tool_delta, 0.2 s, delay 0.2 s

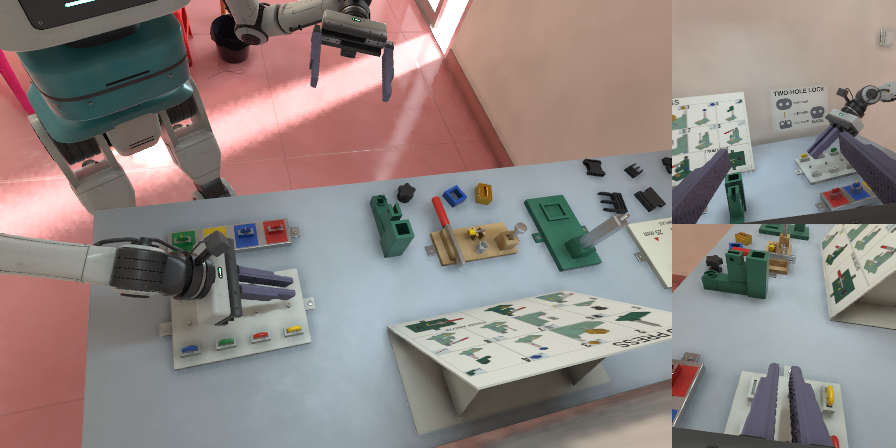R 14 687 259, 76 63 18, 23 1 -97, 13. L 109 512 598, -3 7 -100, -100 -7 3, 128. Base. Camera 1538, 13 86 50, 99 -15 0

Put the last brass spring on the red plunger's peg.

R481514522499501500500 B500500500
